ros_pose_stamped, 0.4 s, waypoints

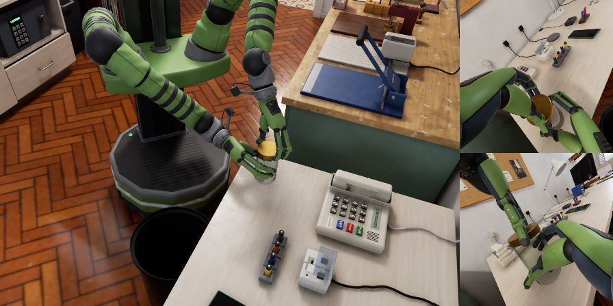R 753 125 800, 46 79 -41, 89 -40 23, 70, tips 13 1 146, 24 85 144, 6 86 144. L 756 110 875, 0 -1 -100, -98 -21 0, 69, tips 15 1 145, 23 -83 144, 6 -84 144. Camera 1476 -348 1621, -67 31 -68, 39 92 4
right_pose: {position: {x: 0.7533, y: 0.1254, z: 0.7996}, orientation: {x: -0.669, y: -0.508, z: -0.501, w: 0.209}}
right_gripper: {position: 0.0699}
right_thumb: {thumb_x: 0.0126, thumb_y: 0.0006, thumb_z: 0.1464}
right_index: {index_x: 0.0236, index_y: 0.0851, index_z: 0.1439}
right_middle: {middle_x: 0.0064, middle_y: 0.0859, middle_z: 0.1440}
left_pose: {position: {x: 0.7563, y: 0.1103, z: 0.8752}, orientation: {x: 0.777, y: -0.630, z: 0.003, w: 0.001}}
left_gripper: {position: 0.0693}
left_thumb: {thumb_x: 0.0149, thumb_y: 0.0011, thumb_z: 0.1451}
left_index: {index_x: 0.0229, index_y: -0.0826, index_z: 0.1441}
left_middle: {middle_x: 0.0060, middle_y: -0.0838, middle_z: 0.1437}

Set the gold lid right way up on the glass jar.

right_pose: {position: {x: 0.7535, y: 0.1247, z: 0.7988}, orientation: {x: -0.667, y: -0.509, z: -0.503, w: 0.207}}
right_gripper: {position: 0.0550}
right_thumb: {thumb_x: 0.0126, thumb_y: 0.0236, thumb_z: 0.1485}
right_index: {index_x: 0.0221, index_y: 0.0650, index_z: 0.1406}
right_middle: {middle_x: 0.0064, middle_y: 0.0736, middle_z: 0.1417}
left_pose: {position: {x: 0.7559, y: 0.1104, z: 0.8712}, orientation: {x: 0.768, y: -0.640, z: 0.002, w: 0.002}}
left_gripper: {position: 0.0522}
left_thumb: {thumb_x: 0.0169, thumb_y: -0.0297, thumb_z: 0.1481}
left_index: {index_x: 0.0207, index_y: -0.0619, index_z: 0.1399}
left_middle: {middle_x: 0.0060, middle_y: -0.0731, middle_z: 0.1417}
